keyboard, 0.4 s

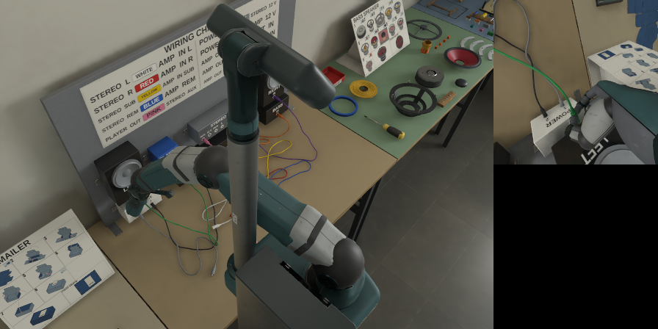R -360 1158 804, -4 69 73, -56 59 -59, 1, tips 18 35 106, 19 57 108, 7 45 63. Base. Camera 1326, 0 77 64, 100 0 0

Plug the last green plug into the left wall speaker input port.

> a5 f1 w5 x1 thumb -1 -5 4 index -1 5 3 middle 0 0 -1
